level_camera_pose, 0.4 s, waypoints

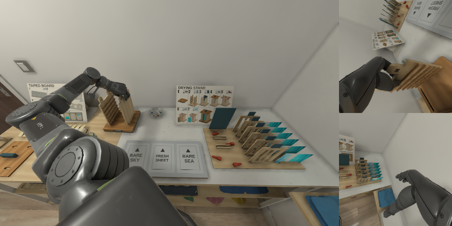R 496 39 81, 0 100 0, 71 0 70, 96, tips 15 -12 123, 21 106 124, 4 106 125, -13 107 122, -28 104 102. L -300 430 630, 1 89 46, -100 -2 6, 4, tips 13 -36 125, 24 -55 125, 6 -55 126, -10 -43 56, -21 -39 53. Base. Head 46 42. Camera 669, 0 67 75, 100 0 0
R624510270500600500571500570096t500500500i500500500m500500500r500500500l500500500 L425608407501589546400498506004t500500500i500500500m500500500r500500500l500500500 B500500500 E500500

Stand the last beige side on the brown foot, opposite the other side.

L425608406501589546400498506000t501485495i499505498m499509496l501500500 E499500
